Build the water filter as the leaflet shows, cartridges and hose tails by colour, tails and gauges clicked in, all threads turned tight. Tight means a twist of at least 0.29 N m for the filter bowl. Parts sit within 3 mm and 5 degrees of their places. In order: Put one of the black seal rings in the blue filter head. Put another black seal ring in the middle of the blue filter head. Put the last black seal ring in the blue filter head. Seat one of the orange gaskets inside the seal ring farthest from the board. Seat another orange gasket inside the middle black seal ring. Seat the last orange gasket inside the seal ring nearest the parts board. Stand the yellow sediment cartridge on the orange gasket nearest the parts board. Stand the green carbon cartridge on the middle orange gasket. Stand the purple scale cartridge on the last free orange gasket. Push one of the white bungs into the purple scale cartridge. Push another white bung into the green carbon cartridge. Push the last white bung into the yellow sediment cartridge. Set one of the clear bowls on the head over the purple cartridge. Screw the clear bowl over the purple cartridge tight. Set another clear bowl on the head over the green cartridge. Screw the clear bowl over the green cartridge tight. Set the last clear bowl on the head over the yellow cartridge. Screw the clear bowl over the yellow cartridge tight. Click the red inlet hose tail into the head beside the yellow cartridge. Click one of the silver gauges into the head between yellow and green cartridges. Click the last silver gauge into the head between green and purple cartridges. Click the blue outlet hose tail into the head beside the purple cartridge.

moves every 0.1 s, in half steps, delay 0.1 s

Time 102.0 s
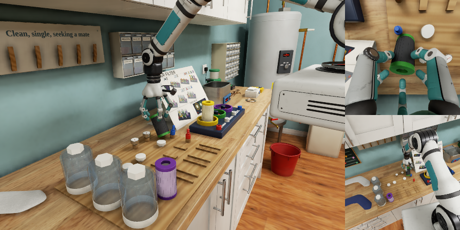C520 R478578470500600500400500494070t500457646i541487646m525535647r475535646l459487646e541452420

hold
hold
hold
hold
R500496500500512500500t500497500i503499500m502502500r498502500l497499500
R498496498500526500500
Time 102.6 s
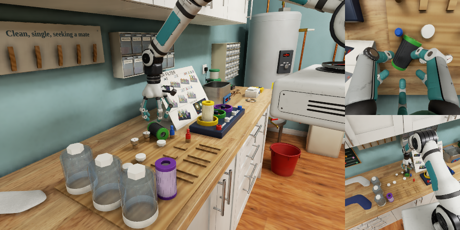C520 R478578470500600500400500494070t500457646i541487646m525535647r475535646l459487646e541452420

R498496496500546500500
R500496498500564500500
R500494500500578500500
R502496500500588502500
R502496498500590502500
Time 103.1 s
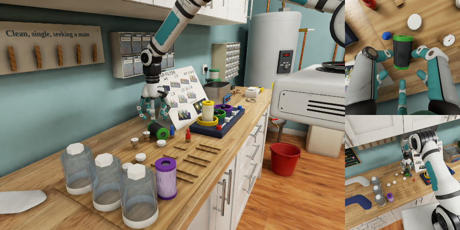C520 R477578469500600500409500542076t500454646i544486646m527537647r473537646l456486646e541452420

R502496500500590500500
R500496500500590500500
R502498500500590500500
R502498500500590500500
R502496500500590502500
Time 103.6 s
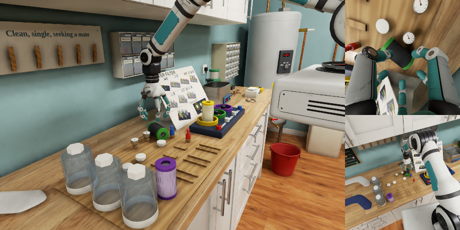C520 R476577469500600500473500596076t500454646i544486646m527537647r473537646l456486646e541452420

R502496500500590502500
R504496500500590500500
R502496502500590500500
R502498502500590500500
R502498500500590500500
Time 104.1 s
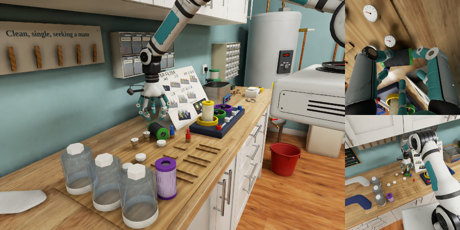C520 R476577469500600500555500584076t500454646i544486646m527537647r473537646l456486646e541452420

R502496500500590502500
R502496502500590502500
R504496502500590500500
R504496504500588500500
R502496504500580500500
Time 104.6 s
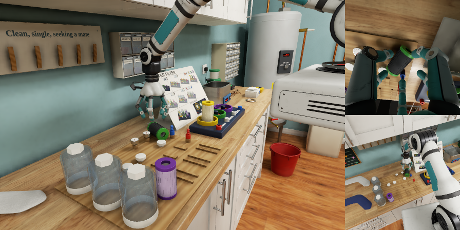C520 R476577470500600500599500513076t500454646i544486646m527537647r473537646l456486646e541452420

R502496504500566500500
R502494506500550500500
R503492510500530500500
R503492510500514500500
hold
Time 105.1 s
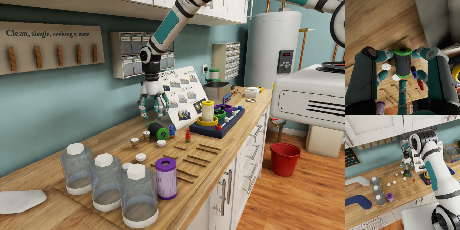C520 R476576472500600500591500459076t500454646i544486646m527537647r473537646l456486646e541453421

R502498502
R502498500
hold
Rt500485500i512496500m498498500r507491500l503501500
Rt500472500i520493501r505493503l503501501
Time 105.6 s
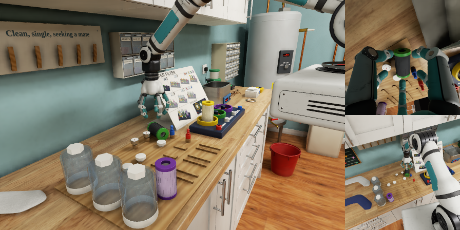C520 R476575472500600500590500457076t500454646i544486646m527537647r473537646l456486646e541453421

Ri520493500r507490500
Ri516495499r512484493
Rt500496500i510497499r512484493l501500500
Rr511485492
Rr510486490
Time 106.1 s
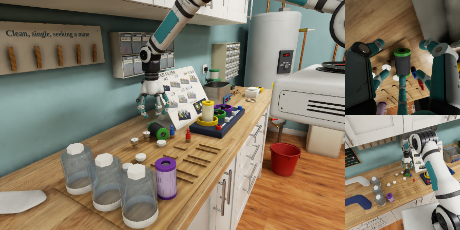C520 R476575472500600500590500457078t500426647i567478646m525535647r486519643l459487647e541453421

Rr510486489
Rr509487488
Rr509488487
Rr508489486
Rr507490485
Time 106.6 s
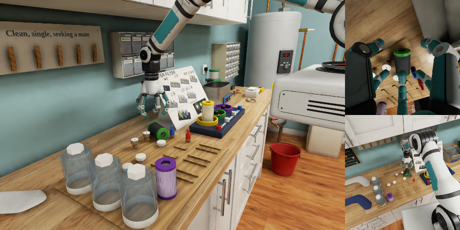C520 R476575472500600500590500457062t500426647i570477646m525535647r500499627l459487647e541453421

Rr506491485
R504500500r506492484
R504508500r505494484
R504522500500502500500r504495484
R502542500
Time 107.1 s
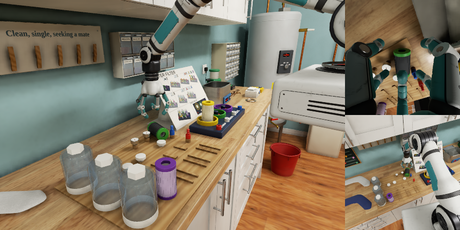C520 R476576472500600500590500457073t500426647i570477646m525535647r510486604l459487647e541454421

R502556502500504502500
R502556502
R504546500
R504530498
R504516500
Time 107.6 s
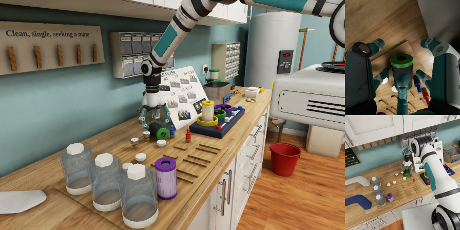C520 R476590473500600500589500455076t500426647i570477646m525535647r512483594l459487647e538463424

R504506500
hold
hold
Rm495493502l509503502
hold
Rm494492501l510503501
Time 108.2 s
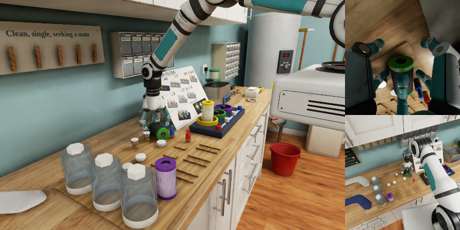C520 R476592473500600500589500455075t500426647i570477646m524534647r512483593l460487647e537464424

Rm493490499l513504499
Rm493489499l514505498
Rm492489498l514506497
Rm490489497
R502500500m489489496l511506496
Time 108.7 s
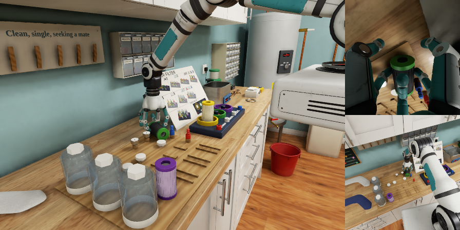C520 R476592473500600500589500455072t500426647i570477646m523529651r512483593l469488650e538464424

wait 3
R502498500
hold
hold
R504496500
R504494500
R502490500
R502484500
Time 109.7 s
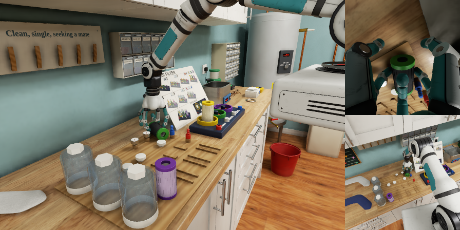C520 R476592473500600500589500455071t500426647i570477646m523528651r512483593l469488650e538464424

R504478500
R504474500
R502466500
R502460500
R504458498
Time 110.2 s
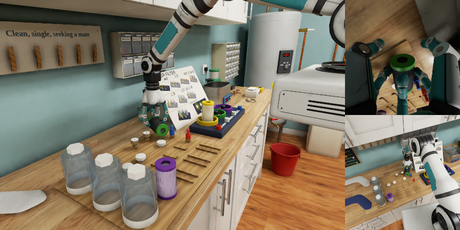C520 R476585473499600500589500455071t500426647i570477646m523528651r512483593l469488650e539460423

R504456500
R502456500
R502458500500500498500
R504464500
R504470500
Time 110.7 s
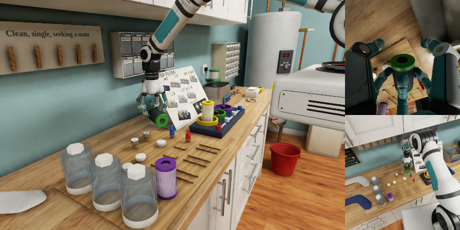C520 R476574473500600500589500455071t500426647i570477646m523528651r512483593l469488650e541453421

R504478500
R502484500
R502490500
hold
hold
